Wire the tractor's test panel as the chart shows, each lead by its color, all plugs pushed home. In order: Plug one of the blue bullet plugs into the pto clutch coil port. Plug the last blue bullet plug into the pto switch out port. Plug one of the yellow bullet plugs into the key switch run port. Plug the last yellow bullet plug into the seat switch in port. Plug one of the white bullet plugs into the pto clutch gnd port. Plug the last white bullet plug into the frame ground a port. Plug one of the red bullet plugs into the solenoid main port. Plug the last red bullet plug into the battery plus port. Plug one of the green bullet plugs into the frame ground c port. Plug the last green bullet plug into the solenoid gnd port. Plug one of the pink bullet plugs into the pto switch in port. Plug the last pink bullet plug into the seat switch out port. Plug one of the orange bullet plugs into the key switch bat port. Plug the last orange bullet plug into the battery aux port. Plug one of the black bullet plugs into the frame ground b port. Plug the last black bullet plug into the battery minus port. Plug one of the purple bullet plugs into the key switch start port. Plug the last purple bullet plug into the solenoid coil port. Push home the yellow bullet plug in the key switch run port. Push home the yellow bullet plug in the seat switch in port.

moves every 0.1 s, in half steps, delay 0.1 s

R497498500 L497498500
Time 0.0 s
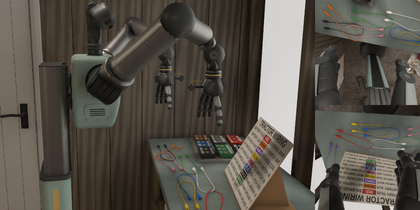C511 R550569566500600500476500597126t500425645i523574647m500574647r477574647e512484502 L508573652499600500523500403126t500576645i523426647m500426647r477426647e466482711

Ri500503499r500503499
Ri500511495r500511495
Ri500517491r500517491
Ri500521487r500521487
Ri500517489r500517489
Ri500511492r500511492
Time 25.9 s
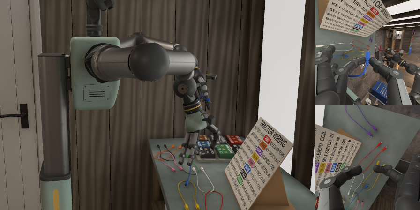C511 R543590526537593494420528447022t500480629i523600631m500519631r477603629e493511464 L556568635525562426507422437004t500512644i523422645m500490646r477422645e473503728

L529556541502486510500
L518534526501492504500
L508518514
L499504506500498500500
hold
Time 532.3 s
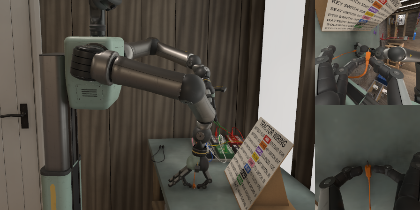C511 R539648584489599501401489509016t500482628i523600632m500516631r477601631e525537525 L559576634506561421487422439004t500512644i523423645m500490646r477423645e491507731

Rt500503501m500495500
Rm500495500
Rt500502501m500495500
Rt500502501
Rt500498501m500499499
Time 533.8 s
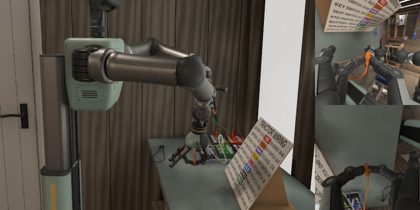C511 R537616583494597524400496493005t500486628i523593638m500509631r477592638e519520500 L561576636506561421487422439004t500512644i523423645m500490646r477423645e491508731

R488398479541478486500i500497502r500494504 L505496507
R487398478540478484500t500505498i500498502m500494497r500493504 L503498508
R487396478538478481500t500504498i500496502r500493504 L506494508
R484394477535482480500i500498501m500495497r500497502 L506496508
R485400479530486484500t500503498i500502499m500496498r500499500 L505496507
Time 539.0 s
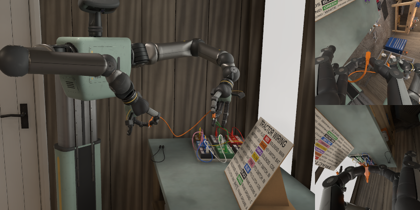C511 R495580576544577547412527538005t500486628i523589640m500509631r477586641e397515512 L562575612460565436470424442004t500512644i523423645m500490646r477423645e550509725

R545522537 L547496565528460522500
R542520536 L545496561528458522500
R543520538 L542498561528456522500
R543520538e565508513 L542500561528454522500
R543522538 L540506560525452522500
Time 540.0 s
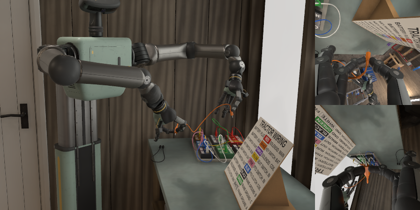C511 R522594598543577547412527538005t500486628i523589640m500509631r477586641e431524521 L587580647483582445565468431004t500512644i523423645m500490646r477423645e543514737

R545520537499500498500 L524524559518446519500
R545520537 L524526559518446519500
R543520538 L527526559514446517500t500474485m500539473
R543520538e551510538 L527526559513444515500
R543520538 L525524561511446516500
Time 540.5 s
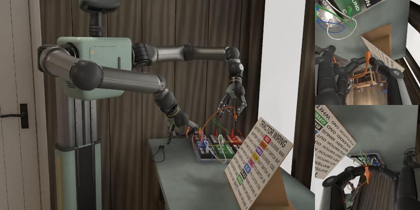C511 R536600608544577547412527538005t500486628i523589640m500509631r477586641e445528530 L596588664495587452595489470004t500512644i523423645m500490646r477423645e539517742

R543520538 L526526562510446515500
R543522538 L527528564509446513500
R545520537 L529528565508446511500
R545520537 L530528567505446511500
R543520538 L530532567505448511500
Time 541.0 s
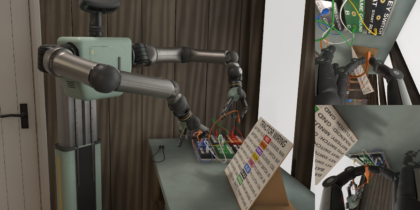C511 R548605617543577547411527538005t500486628i523589640m500509631r477586641e457532543 L604595680505591458599502515004t500512644i523423645m500490646r477423646e535520746

R543520538499500498500 L527544564504450509500
R541520535 L524560559503454508500
R531516527 L516580540502464506500
R520508518 L507594520501474502500
R507502507 L500580507500486500500
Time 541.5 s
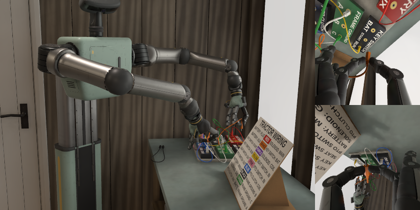C511 R559611626543577547411527538005t500486628i523589640m500509631r477586641e465535555 L611613694513593464584509554004t500512644i523423645m500490646r477423646e535521746

L497554500
L496526498
hold
hold
R498498501
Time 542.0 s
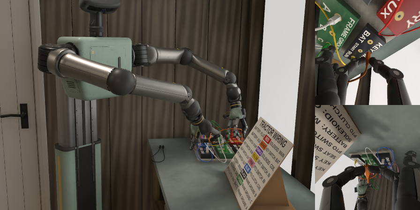C511 R559611627544577547412527538005t500486628i523589640m500509631r477586641e465535555 L611623695515592465582509557004t500512644i523423645m500490646r477423646e537522745

hold
hold
hold
R496496498 L496496498
L498496497
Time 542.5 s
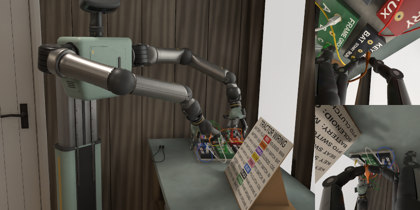C511 R560611627544577547412527538005t500486628i523589640m500509631r477586641e465535555 L611623695515592465582509557004t500512644i523423645m500490646r477423646e537522745

R496498498
hold
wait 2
L494502502503500500500
L492508506506500501500
L491512508506500501500
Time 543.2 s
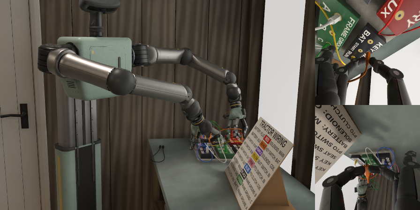C511 R560611627544577547412527538005t500486628i523589640m500509631r477586641e465535555 L611625695514593467582508557004t500512644i523423645m500490646r477423646e537522744

L492514510507500503500
L493512507506498501500
L495510503
L496508501
L497506500
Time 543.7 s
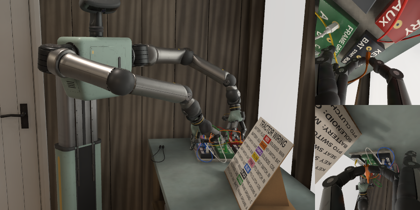C511 R560611627544577547412527538005t500486628i523589640m500509631r477586641e465535555 L610629697513594470581507558004t500512644i523423645m500490646r477423646e538522743

L497506500
L497506500
hold
hold
L497508502497500500500
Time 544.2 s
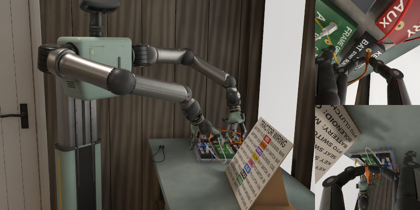C511 R560611627544577547412527538005t500486628i523589640m500509631r477586641e465535555 L610630696514594470581507558004t500512644i523423645m500490646r477423645e539522742

L497514502
L496518501497500500500
L497518500
L494520502
L495522503
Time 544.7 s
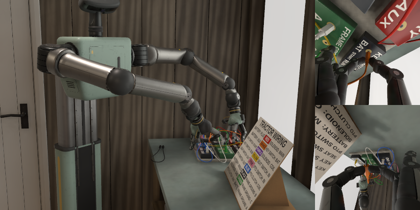C511 R559611627544577547412527538005t500486628i523589640m500509631r477586641e466535555 L610632696515593467581507558004t500511643i523423645m500489646r477423645e539522741

L495522503
hold
L494512502
L494506502
L494506502
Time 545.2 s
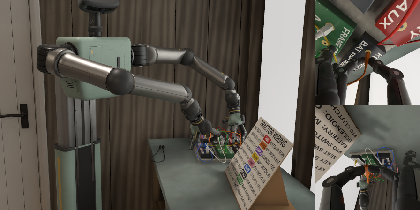C511 R559611627544577547412527538005t500486628i523589640m500509631r477586641e466535555 L610632696515593467581508558004t500510643i523423645m500489646r477423645e539522741

L494506502
R497496500
hold
Lt500476487m500540473r500499499
Lt500483492i500493497m500531482r500493496
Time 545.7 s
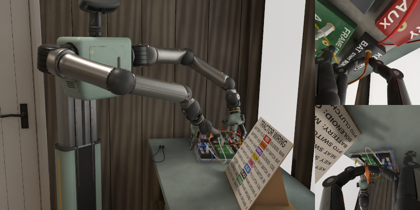C511 R559611627544577547412527538005t500486628i523589640m500509631r477586641e466535555 L610632696514593467581508558004t500510643i523423645m500489646r477423645e539522741

Lt500497498i500486492m500511494r500484491
Lt500507502i500477485m500496500r500483490
Lt500508502i500482488m500494500r500486491
Lt500508502i500488491m500494501r500489492
Lt500505501i500495496r500491493
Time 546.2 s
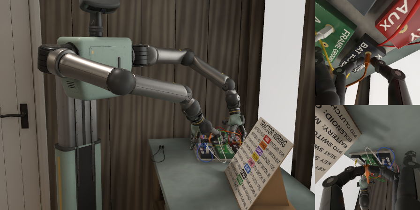C511 R560611627544577547412527538005t500486628i523589640m500509631r477586641e465535555 L610633696514594468581508558016t500517645i523399631m500484646r477403634e539522741

Lt500502500m500499500
hold
Lt500499500
hold
hold
hold
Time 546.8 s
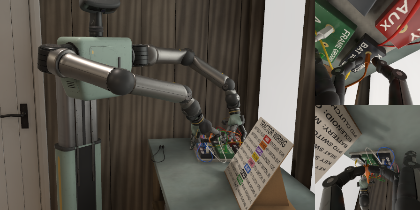C511 R560611627544577547412527538005t500486628i523589640m500509631r477586641e465535555 L610633696514594468581508558018t500519645i523397629m500483646r477397629e539522741

hold
hold
L497496502
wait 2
L497498500
L497494500
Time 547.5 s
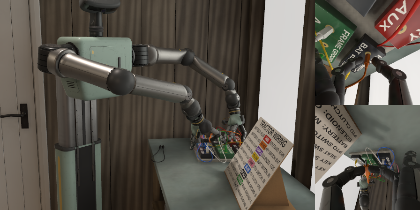C511 R560611627544577547412527538005t500486628i523589640m500509631r477586641e465535555 L610633697514594468581508558018t500518645i523397629m500483646r477397629e539522741

L494486502496500498500
L493484500493500497500
hold
hold
hold
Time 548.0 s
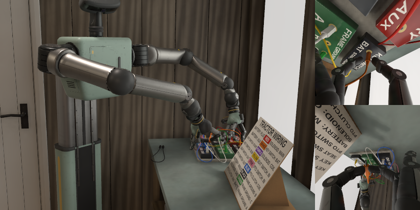C511 R560611627544577547412527538005t500486628i523589640m500509631r477586641e465535555 L610631697515592465581509557018t500518645i523397629m500483646r477397629e537522744

hold
Lt500498500m500501500
Lt500495500m500504500
hold
Lt500495500m500504500
Lt500495500m500504500
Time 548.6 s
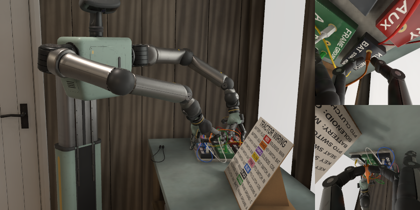C511 R560611627544577547412527538005t500486628i523589640m500509631r477586641e465535555 L610631697515592465581509557011t500515645i523397629m500486646r477397629e537522744

Lt500501500m500504500
Lt500495498m500507497r500501500
Lt500484493i500503502m500523489r500503503
Lt500474486i500506505m500535477r500506505
Lt500471483i500506505m500539473r500506505
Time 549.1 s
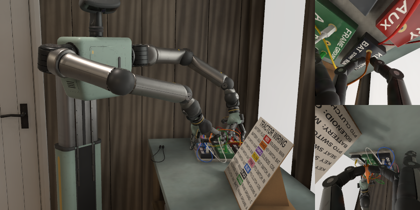C511 R560611627544577547412527538005t500486628i523589640m500509631r477586641e465535555 L610631697515592465581509557006t500513645i523399631m500489646r477399630e537522744

Lt500472484i500506505m500538474r500507506
L496496501i500506505r500506504
Li500507505r500504503
Li500507505
Lr500504503
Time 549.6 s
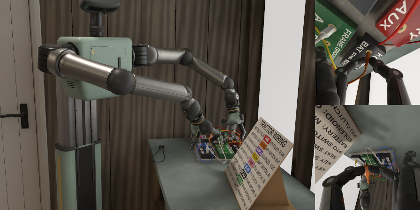C511 R560611627544577547412527538005t500486628i523589640m500509631r477586641e465535555 L610631697515592465581509557004t500511644i523408638m500489646r477409639e537522744

Li500505503r500502501
Li500493494
Li500490492
Li500487491
Li500489491
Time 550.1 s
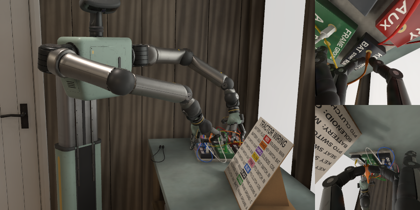C511 R560611627544577547412527538005t500486628i523589640m500509631r477586641e465535555 L610631697515592465581509557004t500511644i523403634m500489646r477416643e537522744

hold
hold
hold
hold
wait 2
L497502500
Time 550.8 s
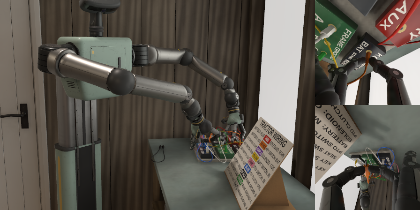C511 R560611627544577547412527538005t500486628i523589640m500509631r477586641e465535555 L610631697515592465581509557004t500511644i523397628m500489646r477416643e537522744

L498508497
L497508500
L497508502
L494508502
L493510500
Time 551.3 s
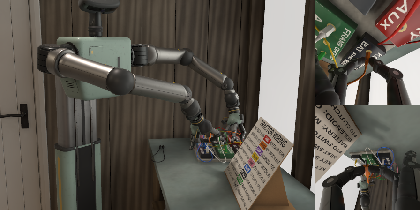C511 R559611627544577547412527538005t500486628i523589640m500509631r477586641e466535555 L610631697515592465581508557004t500511644i523397628m500489646r477416643e538522743

L496516501
L496524501
hold
hold
L496506501
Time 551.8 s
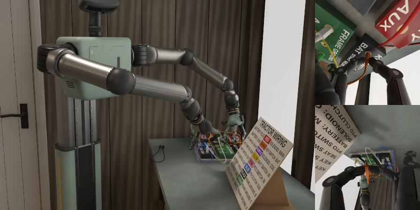C511 R559611627544577547412527538005t500486628i523589640m500509631r477586641e466535555 L610633697516592464581508557004t500510644i523397628m500489646r477416643e539523742

L494498502
L493498500
L494498499
L494498499
hold
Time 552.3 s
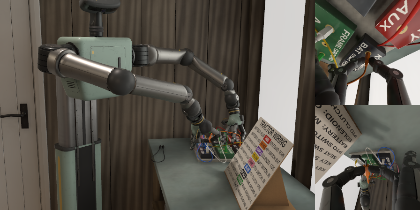C511 R560611627544577547412527538005t500486628i523589640m500509631r477586641e465535555 L610633697515592465581509557004t500511644i523397628m500489646r477416643e538523743

Lt500493497i500501501m500519491r500486490
Lt500510501m500492501r500480485
Lt500513501m500490501
Lt500512501m500488501r500489491
Lt500506501m500494501r500496497
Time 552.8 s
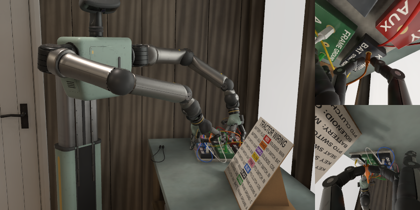C511 R560611627544577547412527538005t500486628i523589640m500509631r477586641e465535555 L610633697515592465581509557022t500521645i523397629m500481647r477398630e538523743

Lt500501500m500499500
L496492501t500498500m500502500
L493476505t500497500
L492458510502500499500m500502500
L498442518513498501500
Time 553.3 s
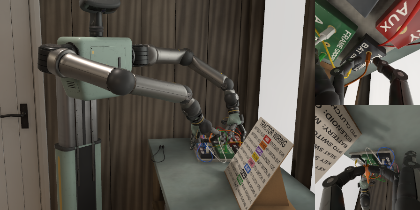C511 R560611627544577547412527538005t500486628i523589640m500509631r477586641e465535555 L609630697515592465581509557023t500521645i523397629m500480647r477398629e536522745

L506432525521498502500
L512430528529498504500
L515432529535496505500
L511428519535496505500
L506426513535496505500
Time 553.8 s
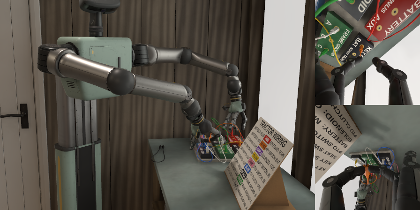C511 R560611627544577547412527538005t500486628i523589640m500509631r477586641e465535555 L612611705513599491580495560021t500520645i523397629m500481647r477398629e538519743

L500438507527498503500
L497458500516498501500
L497478500
L497490500503500500500
hold
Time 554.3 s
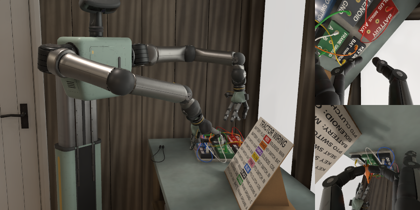C511 R560611627544577547412527538005t500486628i523589640m500509631r477586641e465535555 L613601707512599504579488560021t500520645i523397629m500481647r477398629e542517738

hold
hold
hold
hold
hold
